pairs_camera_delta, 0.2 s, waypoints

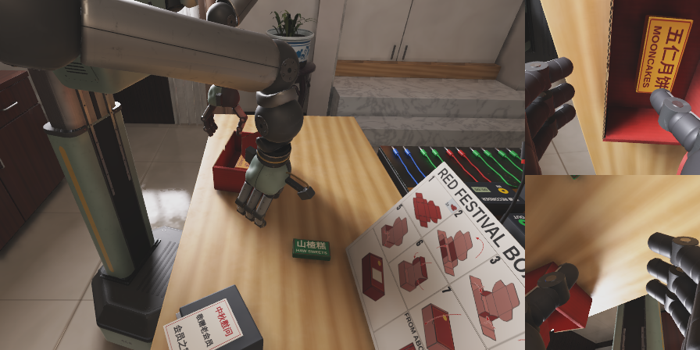R 6 62 658, -9 65 75, -61 57 -56, 59, tips 0 -39 145, 23 38 147, 0 38 146, -23 38 146. L -115 -141 951, -3 81 58, 98 14 -14, 66, tips 0 43 145, 23 -41 147, 0 -41 147, -23 -41 146. Base. Camera 586, 3 -81 -58

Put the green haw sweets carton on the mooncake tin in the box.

R: position x=+58 y=+12 z=+12 rotation rx=-9.8 ry=-17.4 rz=-20.4 grip=+8 thumb thumb_x=+0 thumb_y=-3 thumb_z=+0 index index_x=+0 index_y=+3 index_z=+0 middle middle_x=+0 middle_y=+3 middle_z=+0 ring ring_x=+0 ring_y=+3 ring_z=+0 | L: position x=+0 y=+0 z=+0 rotation rx=+0.0 ry=-0.1 rz=+0.2 grip=+1 thumb thumb_x=+0 thumb_y=+1 thumb_z=+0 index index_x=+0 index_y=+0 index_z=+0 middle middle_x=+0 middle_y=+0 middle_z=+0 ring ring_x=+0 ring_y=+0 ring_z=+0 | base forward=+0 left=+0 turn_left=+0.0
